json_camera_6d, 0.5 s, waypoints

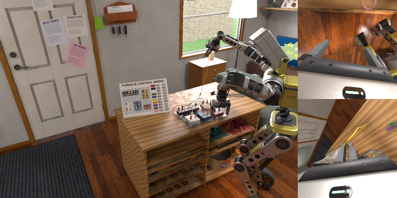R 515 -397 1954, -34 61 72, 92 38 12, 11. L 498 110 1544, 4 89 45, 97 -15 21, 110. Base. Camera 990, -5 -89 -45
{"right": {"position": [0.515, -0.397, 1.954], "rotation": [0.199, -0.701, 0.685, 0.918, 0.378, 0.120], "gripper": 0.011}, "left": {"position": [0.498, 0.110, 1.544], "rotation": [-0.256, -0.425, 0.868, 0.966, -0.154, 0.209], "gripper": 0.110}, "base": [0.000, 0.000, 0.000]}

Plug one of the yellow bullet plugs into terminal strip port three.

{"right": {"position": [0.440, -0.230, 1.911], "rotation": [-0.138, -0.813, 0.566, 0.934, 0.082, 0.347], "gripper": 0.000}, "left": {"position": [0.498, 0.110, 1.544], "rotation": [-0.256, -0.425, 0.868, 0.966, -0.155, 0.210], "gripper": 0.110}, "base": [0.000, 0.000, 0.000]}
